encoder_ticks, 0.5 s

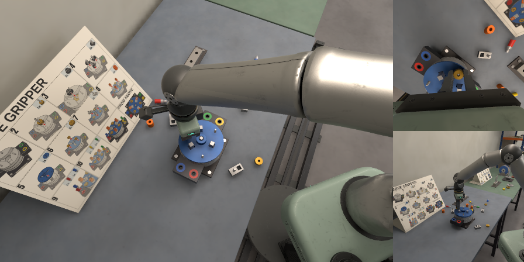R joints -62 34 -19 96 14 52 130, 400 405 104, 0 0 -100, 100 -3 0, 23. Torso joints 523. Base. Camera 155 464 686, 37 -14 -92, -34 -94 1
1338,2435,1830,3139,2202,2643,3521,23,523,0,0,2048

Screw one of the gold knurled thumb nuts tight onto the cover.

1264,2455,1723,3138,2281,2658,3924,0,523,0,0,2048
